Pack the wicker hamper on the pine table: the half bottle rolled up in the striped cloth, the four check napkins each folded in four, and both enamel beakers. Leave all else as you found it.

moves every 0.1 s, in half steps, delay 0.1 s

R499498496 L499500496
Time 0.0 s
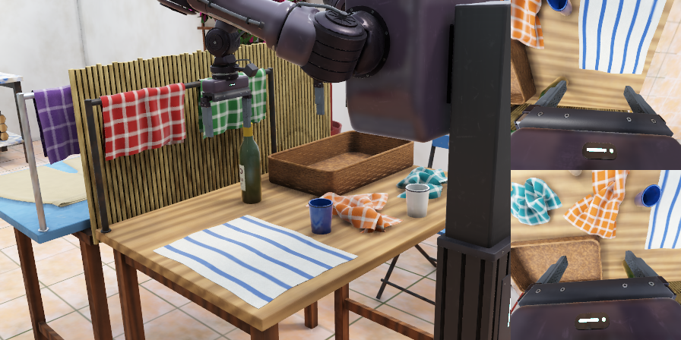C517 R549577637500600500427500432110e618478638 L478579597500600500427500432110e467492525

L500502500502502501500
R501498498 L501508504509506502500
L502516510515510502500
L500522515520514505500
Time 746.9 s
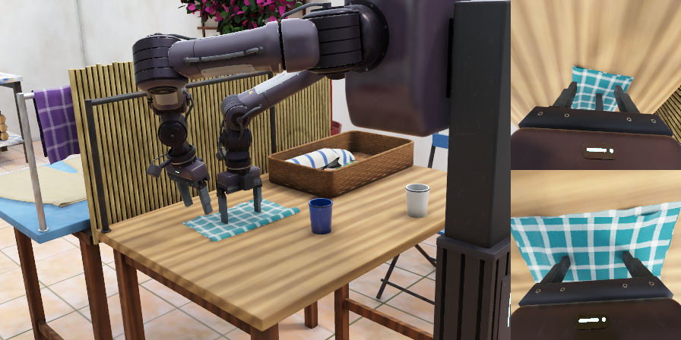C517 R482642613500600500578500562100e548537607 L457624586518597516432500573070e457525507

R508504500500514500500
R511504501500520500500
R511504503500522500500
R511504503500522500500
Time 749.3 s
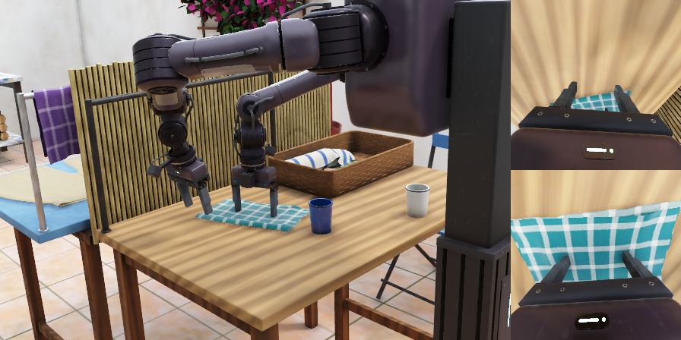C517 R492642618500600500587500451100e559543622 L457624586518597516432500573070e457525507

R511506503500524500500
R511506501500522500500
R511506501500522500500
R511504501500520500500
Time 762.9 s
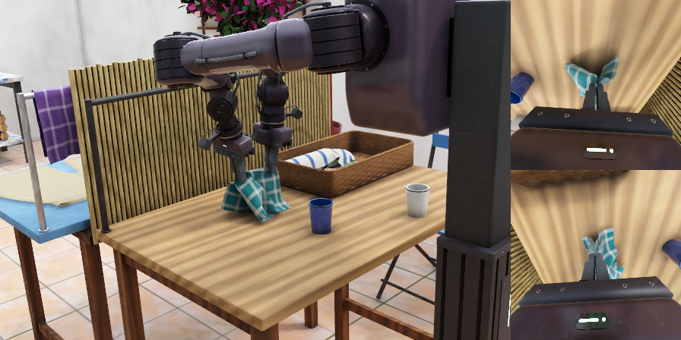C517 R503615630492600501568506427003e578527641 L484614612514597521432494573003e462526527

R506456507505500503500e508452508 L504454507505500503500e499488502
R509458512505500503500e510454506 L508456508505500503500e500480506
R510458516507500504500e516456506 L510458514505500505500
R513458517507500504500e516464506 L511458518507500504500
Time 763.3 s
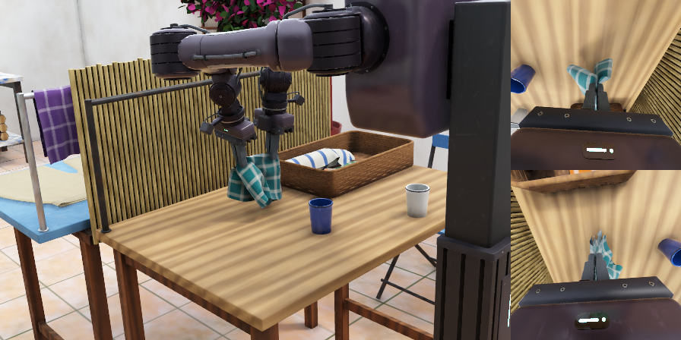C517 R504606632490599505567510427003e580517643 L485605614512596525432490573003e461522526

R515462519507500504500 L515460517507502504500
R511460520507500504500 L513458519508500506500
R513464519507500504500e522470505 L513462517507500504500
R511462520507500504500e521464503 L511460518507500504500
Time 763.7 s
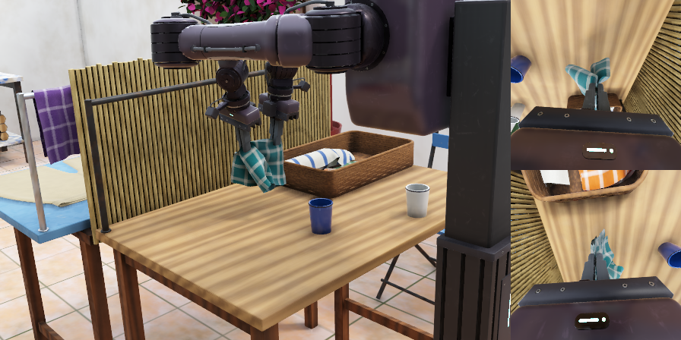C517 R507597637486599510567517428003e586510645 L488596619508595530433483572003e461517528

R510470514507500502500e517474502 L509470512505500505500
R506480509505502503500e511486501 L506480509
R503490503 L503490503
L500496498502500500500
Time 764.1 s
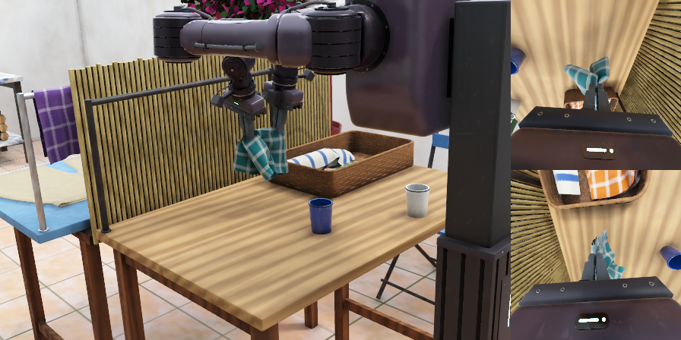C517 R509590641483598515566522428003e590504646 L490589622505594534434478572003e462515530

L499498496
hold
hold
hold
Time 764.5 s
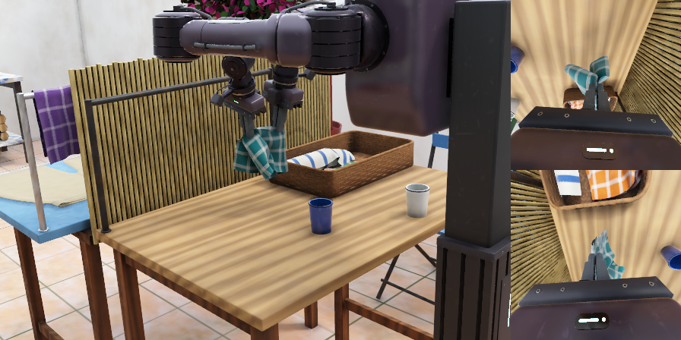C517 R509590641483597515566522428003e590504646 L490588623506594534434478571003e462515529

hold
hold
hold
hold
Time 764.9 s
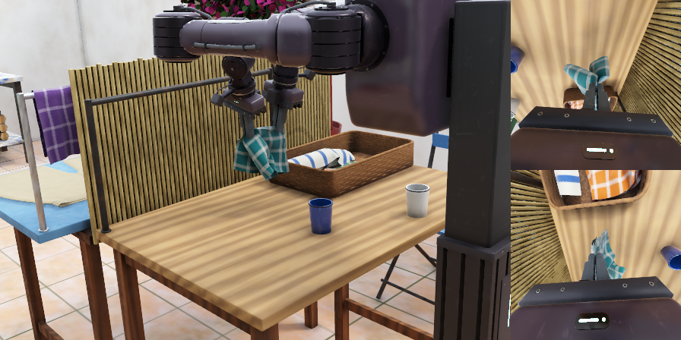C517 R509590641483597515566522428003e590504646 L490589623506594534434478571003e462515529

hold
hold
hold
hold
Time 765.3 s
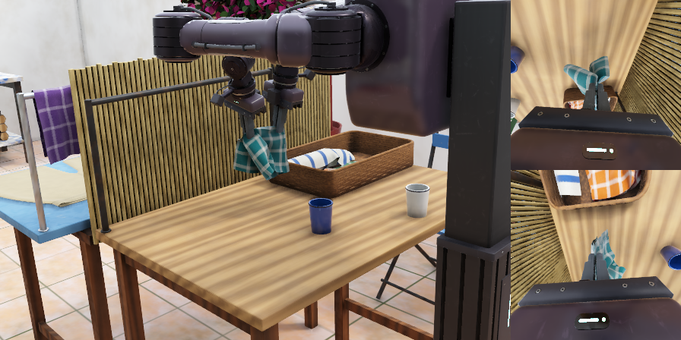C517 R509590641483597515566522428003e590504646 L490589623506594534434478571003e462515529

hold
hold
hold
hold
R505498505 L505498505500500502500
